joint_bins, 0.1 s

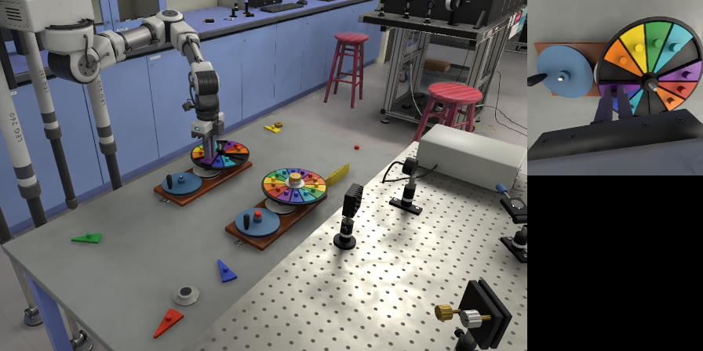R joints -86 98 101 130 -89 -77 135, 577 138 90, -1 0 -100, -3 100 0, 10. Torso joints 635. Base. Camera 1212 -791 693, -37 77 -52, 89 45 2

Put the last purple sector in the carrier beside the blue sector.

128 127 129 128 129 128 128 17 128 128 128 128
